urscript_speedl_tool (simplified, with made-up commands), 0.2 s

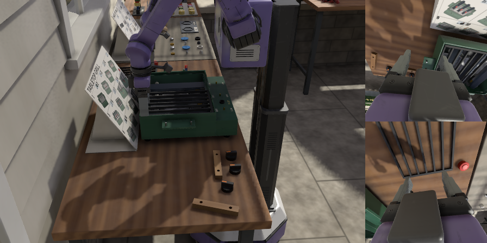R -177 730 1763, 0 100 0, -5 0 100, 79. L -143 617 1078, 0 100 0, -5 0 100, 77. Base. Camera 814, -1 53 84, 100 2 0

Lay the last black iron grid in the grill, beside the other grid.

right: speedl(in_tool([0.073, 0.001, 0.001, 0.00, 0.00, 0.00]), a=5)
right: rq_move(42)
left: speedl(in_tool([0.000, 0.000, 0.000, 0.00, 0.00, 0.00]), a=5)
left: rq_move(46)
set_base([0.000, 0.000, 0.00])
